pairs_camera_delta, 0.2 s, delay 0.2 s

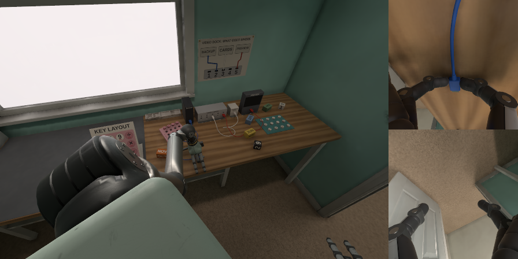R 462 462 463, 32 56 77, 16 -83 54, 85, tips 0 -52 145, 23 102 129, 0 50 147, -23 102 129. L 32 177 955, 28 71 64, -8 -65 76, 16, tips 0 19 129, 23 -102 129, 0 -14 131, -23 -103 129. Base. Head 50 44. Camera 1554, 0 -72 -70

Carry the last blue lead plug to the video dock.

R: position x=+0 y=+0 z=+0 grip=+1 thumb thumb_x=+0 thumb_y=+0 thumb_z=+0 index index_x=+0 index_y=+0 index_z=+1 middle middle_x=+0 middle_y=-1 middle_z=+0 ring ring_x=+0 ring_y=-1 ring_z=+1 | L: position x=+1 y=+2 z=+0 rotation rx=-0.3 ry=+0.1 rz=+0.0 grip=-15 thumb thumb_x=+0 thumb_y=-3 thumb_z=-1 index index_x=+0 index_y=+6 index_z=+5 middle middle_x=+0 middle_y=+7 middle_z=-3 ring ring_x=+0 ring_y=+6 ring_z=+5 | base forward=+0 left=+0 turn_left=+0.0
